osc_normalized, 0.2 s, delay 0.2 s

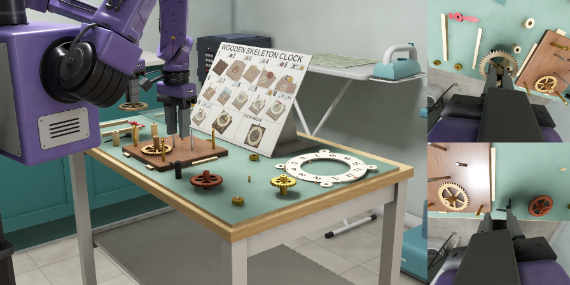R 407 -89 120, 0 1 -100, 3 -100 -1, 34. L 526 242 135, 0 0 -100, -5 -100 0, 14. Base. Camera -486 -1072 501, 69 66 -30, 69 -73 -2

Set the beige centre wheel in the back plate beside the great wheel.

[-0.068, -0.237, -0.043, 0.000, 0.000, 0.000, 0.28, -0.029, -0.268, 0.072, 0.000, 0.000, 0.000, 1.00, 0.000, 0.000, 0.000]
